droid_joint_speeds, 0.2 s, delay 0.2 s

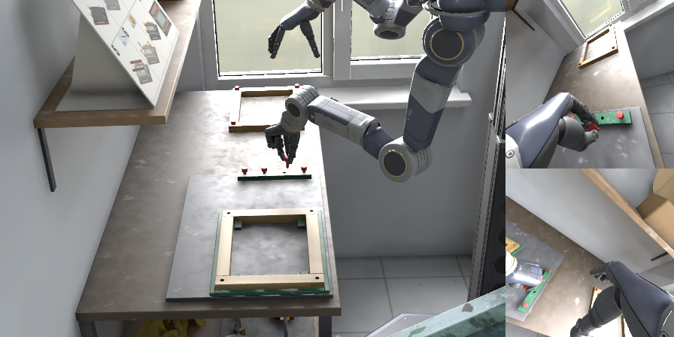R joints 64 54 -68 126 42 -98 37, 432 -232 338, 0 0 -100, 100 0 0, 96, tips 15 -12 123, 21 106 124, 4 106 125, -13 107 122, -28 104 102. L joints -21 19 -17 77 19 -61 -22, 446 -96 97, 0 0 -100, -55 83 0, 7, tips 14 -33 124, 24 -54 127, 6 -57 125, -9 -40 59, -21 -39 53. Torso joints 725. Base. Camera 285 1625 1049, 13 -86 -50, -99 -12 -5

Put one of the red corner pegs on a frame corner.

[0.00, 0.00, 0.00, -0.01, 0.00, 0.01, -0.01, 0.00, 0.000, 0.000, 0.000, 0.000, 0.000, 0.000, 0.000, 0.000, 0.000, 0.000, 0.000, 0.000, 0.000, 0.000, 0.000, 0.41, -0.59, 0.24, 0.59, 0.19, -0.24, -0.66, 1.00, 0.003, -0.005, -0.002, 0.000, 0.000, 0.000, 0.000, 0.000, 0.000, -0.005, -0.003, -0.003, 0.000, 0.000, 0.000, 0.000, 0.000, 0.000, 0.00]
